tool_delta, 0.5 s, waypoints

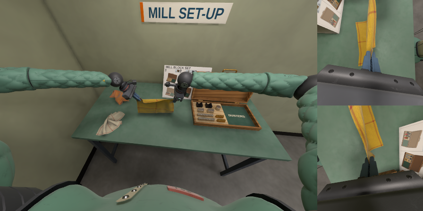R 113 533 536, -16 97 21, 6 -20 98, 2. L -140 536 552, 57 82 4, -23 20 -95, 2. Base. Head 3 47. Camera 1586, 0 74 67, 100 0 0

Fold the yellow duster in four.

R495450529491500499498 L491550529507498504498 B500500500 E501499
